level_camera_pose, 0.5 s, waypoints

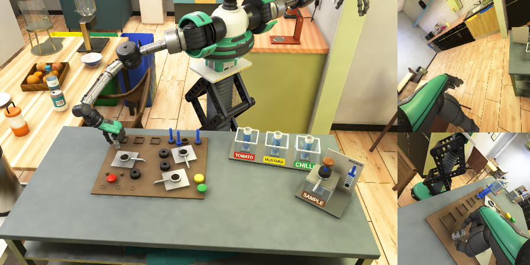R -373 937 1085, -1 100 0, 96 1 28, 18, tips 15 23 124, 15 69 125, 6 43 74, -10 41 66, -21 39 60. L 676 520 1492, 0 100 0, -65 0 76, 96, tips 15 12 123, 21 -106 124, 4 -106 125, -13 -107 122, -28 -104 102. Base. Camera 985, -1 64 77, 100 1 0
R407734521499600500596501528018t500500500i500500500m500500500r500500500l500500500 L669630623500600500435500576096t500500500i500500500m500500500r500500500l500500500 B500500500

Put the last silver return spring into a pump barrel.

R407735521500600499596500528007t499507500i500490500
